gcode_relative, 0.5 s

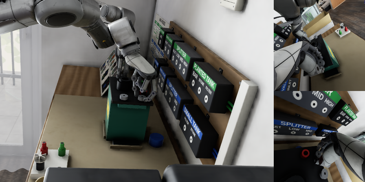R 705 -90 225, -1 -1 -100, 74 -67 0, 27, tips 15 29 134, 26 73 135, 6 72 135, -11 46 60. L 640 101 225, 0 2 -100, -14 99 2, 26, tips 15 -29 134, 26 -72 135, 6 -72 135, -11 -46 60. Base. Camera 516 -941 623, 18 90 -40, 98 -13 14

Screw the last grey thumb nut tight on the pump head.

T1 G91 G1 X0.0 Y-0.2 Z-0.4 A0.0 B0.0 C47.3 S29.0
T1 M100 (middle) 0.5 1.0 0.5
T1 M100 (ring) 0.0 -2.9 8.7
T2 G91 G1 X-0.2 Y-0.9 Z-0.2 A0.3 B0.1 C46.7 S29.0
T2 M100 (thumb) -0.3 1.1 -0.2
T2 M100 (index) -1.0 -1.1 0.0
T2 M100 (middle) 0.5 -1.2 0.1
T2 M100 (ring) 0.1 1.8 8.1
